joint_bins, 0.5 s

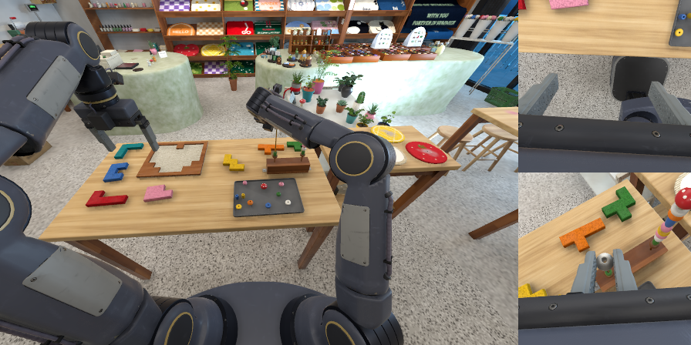R joints -21 47 15 57 -69 69 -110, 687 -76 284, 64 -30 -71, -42 -91 0, 20. L joints -7 12 -8 61 -19 105 -7, 433 342 377, 0 0 -100, 0 -100 0, 110. Torso joints 455. Camera 53 0 670, 69 -1 -73, -1 -100 0

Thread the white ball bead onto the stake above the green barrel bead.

131 132 127 124 128 124 126 32 128 128 128 128 128 128 128 255 128
